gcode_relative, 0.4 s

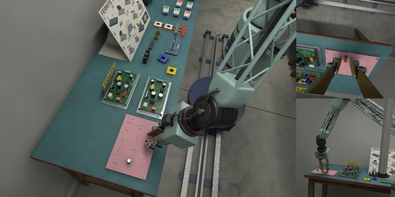R 431 756 46, 42 0 -91, -2 100 -1, 36. Base. Camera 418 1045 772, 9 -54 -84, -96 -28 7

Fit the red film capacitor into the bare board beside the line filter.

G91 G1 X-0.1 Y-0.3 Z-2.7 A0.4 B0.2 C0.0 S36.1
